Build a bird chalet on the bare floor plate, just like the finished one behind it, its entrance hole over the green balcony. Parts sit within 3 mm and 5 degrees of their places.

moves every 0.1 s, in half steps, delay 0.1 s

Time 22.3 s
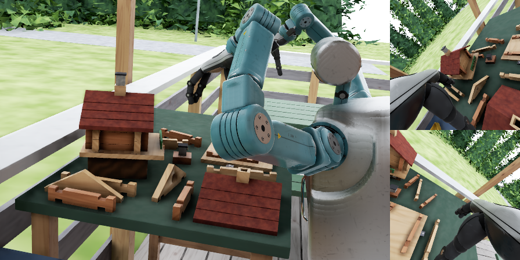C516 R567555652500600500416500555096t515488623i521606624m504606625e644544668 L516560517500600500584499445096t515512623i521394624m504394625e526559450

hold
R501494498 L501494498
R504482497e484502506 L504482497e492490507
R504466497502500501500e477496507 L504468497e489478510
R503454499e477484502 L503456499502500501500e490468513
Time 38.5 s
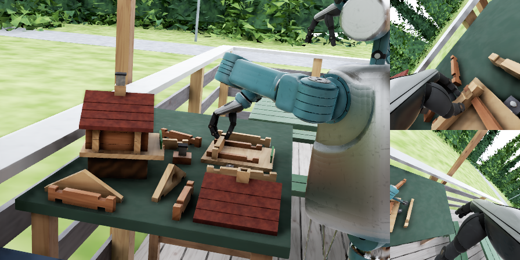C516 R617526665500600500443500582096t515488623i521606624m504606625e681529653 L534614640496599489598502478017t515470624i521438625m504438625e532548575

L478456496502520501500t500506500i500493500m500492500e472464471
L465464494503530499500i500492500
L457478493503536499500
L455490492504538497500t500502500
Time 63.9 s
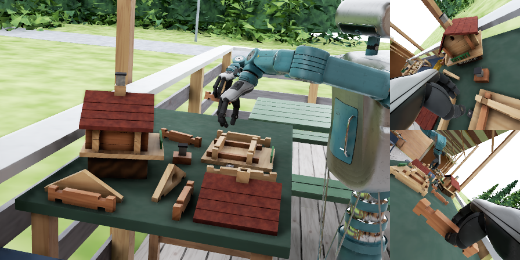C516 R536601753475591466446458427015t516530624i521560625m504560625e618563752 L535593603500600500570500572028t515475625i521432625m504432625e580537554

R502474481501498498500 L493470481500506500500
R503468457503494499500 L485462457500512500500
R504468431504492497500 L476466433500520500500
R506474412504490497500 L469474412500528500500
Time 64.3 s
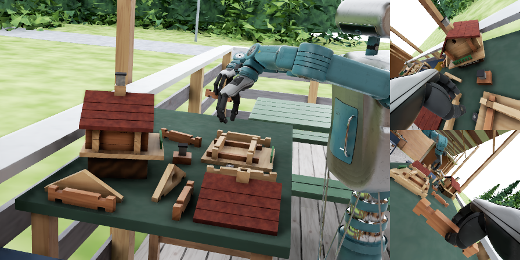C516 R537596748476591467447459426014t516530624i521560625m504560625e622561754 L533588599500600500573500568028t515475625i521432625m504432625e582534549

R509478402504490497500 L465480401500530500500e533492407
R509484398506488496500 L462488398500530500500e540500406
R509488398506488496500 L462496398500532500500e541510413
R507492397504488497500 L463502396500532500500e541516422
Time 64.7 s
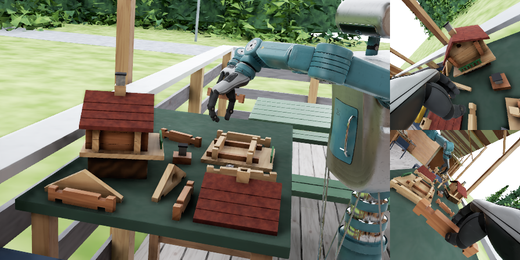C516 R539592728481593469452464420014t516530624i521560625m504560625e627557756 L526584578500600500586500551028t515475625i521432625m504432625e589533530

R507494397504488497500 L463506396499532502500e542518431
R509494398505488498500 L462510398499532502500
R509498398505488498500 L465516397500530500500
R508500395506488496500 L464520399500530500500
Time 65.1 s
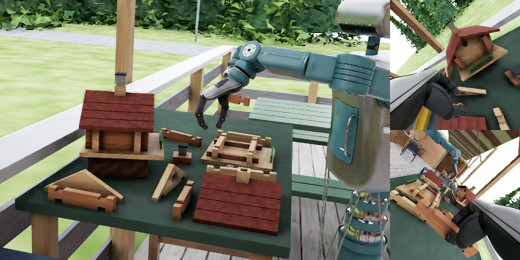C516 R541590705486595472458468415014t516530624i521560625m504560625e624558755 L518585556500600500596500528028t515475625i521432625m504432625e597537515

R507502397506488496500 L464524399500532500500
R509504398505488498500e453514478 L463528401499532502500
R509506398505488498500e448514473 L465536401499530502500
R509510398505490498500e444514469 L467544407499528502500
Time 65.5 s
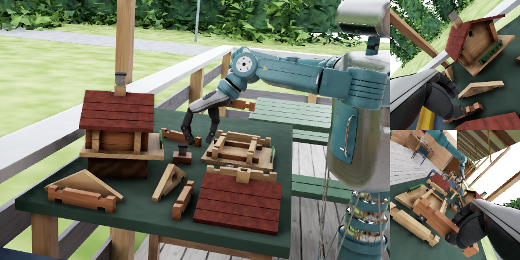C516 R543591683490596475466474410014t516530624i521560625m504560625e615562751 L510590534501600500600499505028t515475625i521432625m504432625e602544509

R507514397505490498500e442516464 L469554412499526502500
R506516399505488498500 L474560430499524502500
R509520402505488498500 L479564446497518501500
R508526413504490500500 L488562465498510499500
